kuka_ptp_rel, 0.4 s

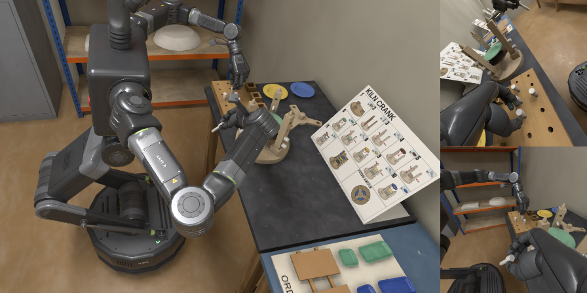R joints 76 72 -61 118 130 -69 -3, 326 -174 994, -50 34 -79, 55 84 2, 8, tips 15 35 124, 24 59 126, 6 57 125, -10 43 56, -22 41 51. L joints 90 55 -88 98 112 -60 -45, 480 185 885, 0 0 -100, -17 99 0, 21, tips 15 -29 124, 23 -65 126, 7 -65 125, -10 -40 66, -21 -39 59. Torso joints 233. Base. Camera 65 -867 1669, 24 64 -73, 96 -24 11

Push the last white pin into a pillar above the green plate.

R: PTP_REL {A1 -4.43, A2 -0.93, A3 -0.84, A4 -25.22, A5 12.81, A6 -8.66, A7 6.64}
R: GRIP(0.0)
L: PTP_REL {A1 -1.13, A2 -0.10, A3 -0.19, A4 -0.15, A5 -0.52, A6 0.90, A7 -0.60}
